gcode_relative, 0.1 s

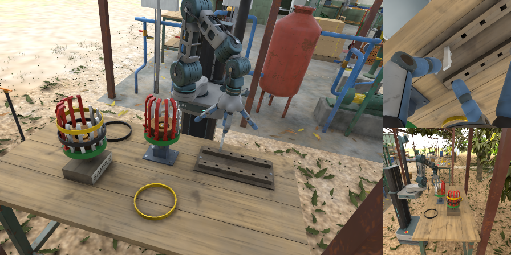R 354 235 168, 0 0 -100, 97 24 0, 29, tips 0 -24 157, 124 0 138, 0 24 158, -124 0 138. Base. Camera 1211 314 714, -80 -21 -56, -32 94 10

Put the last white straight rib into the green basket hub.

G91 G1 X-0.3 Y0.1 Z-8.2 A0.0 B0.0 C0.0 S21.4
M100 (thumb) 0.0 5.0 0.0
M100 (middle) 0.0 -6.1 0.0
